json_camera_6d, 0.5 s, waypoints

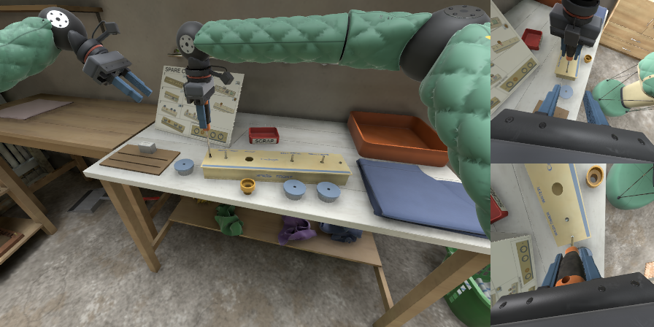R -124 -129 611, 0 81 58, -14 58 -80, 33. L -288 -194 553, 70 60 37, -7 58 -81, 44. Base. Camera 440, 0 -81 -59
{"right": {"position": [-0.124, -0.129, 0.611], "rotation": [0.990, 0.080, -0.116, -0.141, 0.579, -0.803], "gripper": 0.033}, "left": {"position": [-0.288, -0.194, 0.553], "rotation": [0.707, -0.543, -0.454, -0.070, 0.584, -0.808], "gripper": 0.044}, "base": [0.000, 0.000, 0.000]}

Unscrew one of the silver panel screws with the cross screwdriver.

{"right": {"position": [-0.124, -0.127, 0.611], "rotation": [0.580, -0.479, 0.659, 0.814, 0.339, -0.471], "gripper": 0.000}, "left": {"position": [-0.288, -0.194, 0.553], "rotation": [0.711, -0.539, -0.452, -0.071, 0.585, -0.808], "gripper": 0.044}, "base": [0.000, 0.000, 0.001]}
